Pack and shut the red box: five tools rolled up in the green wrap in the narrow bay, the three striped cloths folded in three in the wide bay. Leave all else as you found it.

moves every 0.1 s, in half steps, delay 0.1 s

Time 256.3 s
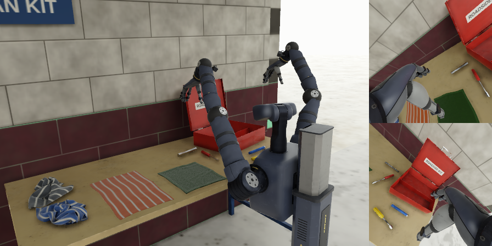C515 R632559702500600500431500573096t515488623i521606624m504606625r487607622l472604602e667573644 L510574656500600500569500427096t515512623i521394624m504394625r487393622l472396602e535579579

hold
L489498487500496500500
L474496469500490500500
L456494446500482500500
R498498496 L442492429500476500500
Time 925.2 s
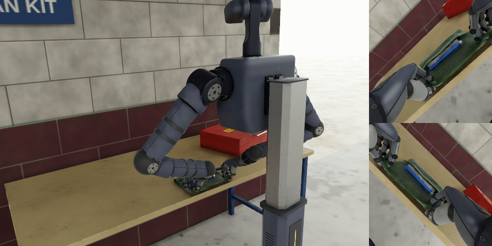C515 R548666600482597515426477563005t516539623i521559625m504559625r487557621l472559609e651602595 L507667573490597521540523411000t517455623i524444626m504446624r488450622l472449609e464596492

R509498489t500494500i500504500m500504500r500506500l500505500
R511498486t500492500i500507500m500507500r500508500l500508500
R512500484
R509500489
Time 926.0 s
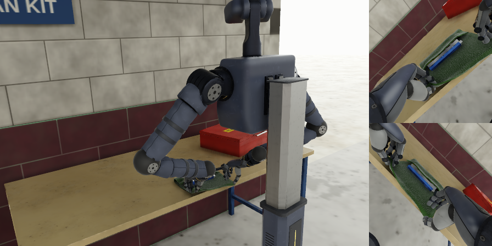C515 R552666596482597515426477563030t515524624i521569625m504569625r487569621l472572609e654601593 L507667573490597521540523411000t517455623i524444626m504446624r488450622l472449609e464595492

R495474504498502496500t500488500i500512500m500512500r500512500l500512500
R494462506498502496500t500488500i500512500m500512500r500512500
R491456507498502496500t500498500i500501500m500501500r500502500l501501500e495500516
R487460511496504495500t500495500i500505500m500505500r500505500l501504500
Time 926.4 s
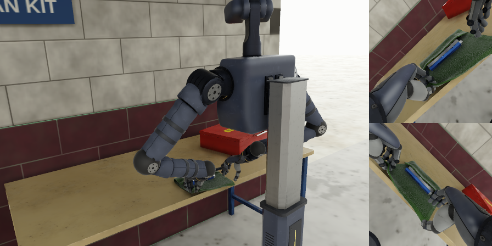C515 R551660597485598514426479564051t515514624i521580626m504580625r487581621l472583609e654601594 L507667573490597521540523411000t517455623i524444626m504446624r488450622l472449609e464595492

R479466516494504494500t500487500i500513500m500513500r500513500l501509499
R467478520494506494500t500482500i500518500m500518500r500518500l500514497
R461488523494508494500r500512500l500509498
R457492526494510494500
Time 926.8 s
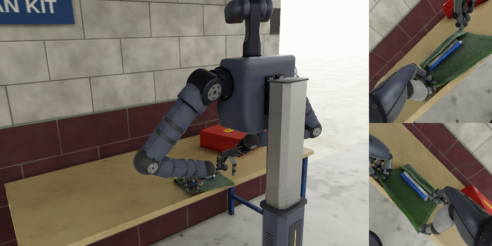C515 R545654601489599510428485568079t515500625i521594626m504594626r487595622l473593607e649603597 L507667573490597521540523411000t517455623i524444626m504446624r488450622l472449609e464596492

R455492525494510494500l500502499
R455492525494508494500l500502499
R457492526494508494500
R458494524495508492500l500501500e441520509
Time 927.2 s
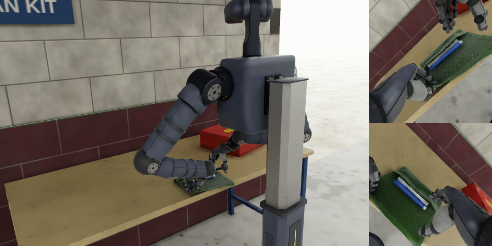C515 R536652606494600506432491573085t515496624i521597626m504597626r487597622l473597606e638609597 L507667573490597521540523411000t517455623i524444626m504446624r488450622l472449609e464596492

R456494523494510494500t500496500i500505500m500505500r500505500l500504498e440518511
R455500520494508494500t500491499i500509499m500509500r500510500l499507496
R453506516496508495500m500508500
R453510512497508498500i500503499
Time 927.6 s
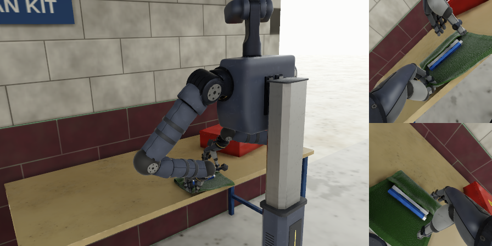C515 R526652610499600502437498577096t515490624i521604625m504604626r487605622l472600604e625613599 L507667573490597521540523411000t517455623i524444626m504446624r488450622l472449609e464596492

R453510512497508498500
R453512512495508497500
R454512510495508497500
R457514509498506496500
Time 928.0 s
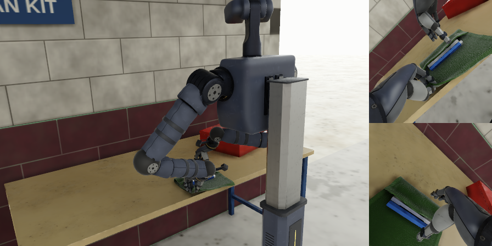C515 R516654613501600498442502581096t515488623i521606624m504606626r487607622l472601604e612615597 L507667573490597521540523411000t517455623i524444626m504446624r488450622l472449609e464596492

R463518508496506495500
R477526507493504496500
R491530504493502496500
R499526502495500497500
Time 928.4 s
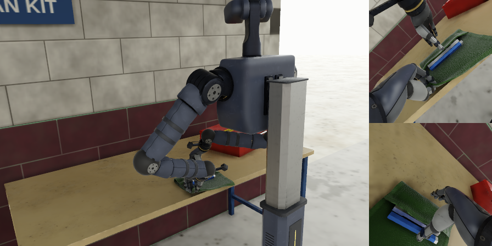C515 R510659614505600494445508583096t515488623i521606624m504606626r487607622l472601604e603616597 L507667573490597521540523411000t517455623i524444626m504446624r488450622l472449609e464596492

R502520501497500498500
R499516502493500496500
R497514501491500495500
R502512497
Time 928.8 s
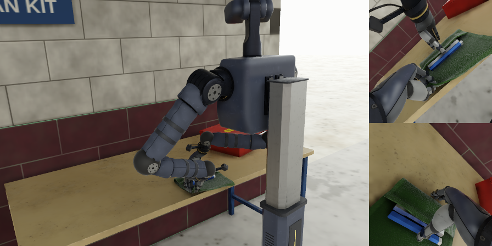C515 R510664615508599489445513583096t515488623i521606624m504606626r487607622l472601604e601616597 L507667573490597521540523411000t517455623i524444626m504446624r488450622l472449609e464596492

R507510492503500502500
R509508489507500504500
R510506487509500505500
R507506492511500509500
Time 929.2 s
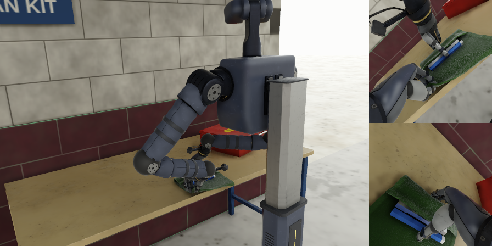C515 R511666613507599491445511583096t515488623i521606624m504607626r487607622l472601604e602616595 L507667573490597521540523411000t517455623i524444626m504446624r488450622l472449609e464596492

R505506496513500510500e520500498
R504508498512500507500
R502506497510500506500m500499500
hold
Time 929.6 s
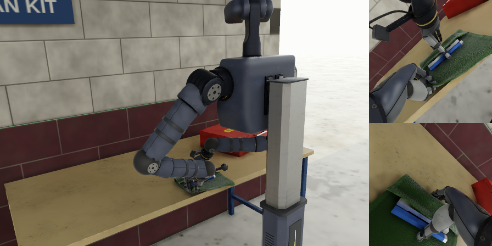C515 R511667612501600501445500583096t515488623i521606624m504607625r487607622l472601604e606616594 L507667573490597521540523411000t517455623i524444626m504446624r488450622l472449609e464595492

R501502498502500501500
hold
hold
hold
